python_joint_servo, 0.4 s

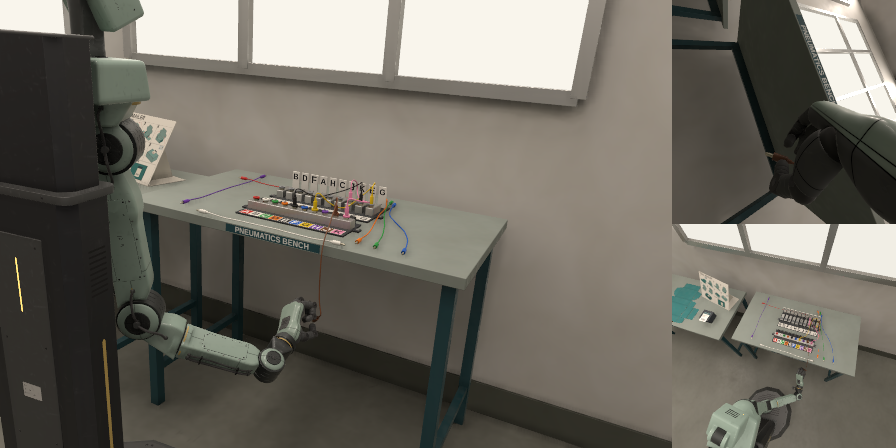R joints 62 0 70 114 -67 -155, 505 -326 633, 87 -40 -29, 46 46 76, 13, tips 22 33 129, 23 79 131, 8 53 89, -13 48 80. Torso joints 459. Base. Camera -845 -835 1400, 90 31 -31, 34 -94 7
arm.servo_j([1.079, 0.008, 1.220, 1.995, -1.170, -2.703])
arm.gripper.move(0.013)
arm.move_thumb(0.022, 0.033, 0.129)
arm.move_index(0.023, 0.079, 0.131)
arm.move_middle(0.008, 0.053, 0.089)
arm.move_ring(-0.013, 0.048, 0.080)
torso.move(0.459)
base.move(0.000, 0.000, 0.000)

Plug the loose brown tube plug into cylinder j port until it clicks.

arm.servo_j([1.061, 0.055, 1.161, 2.006, -1.159, -2.721])
arm.move_thumb(0.022, 0.034, 0.129)
arm.move_middle(0.008, 0.052, 0.089)
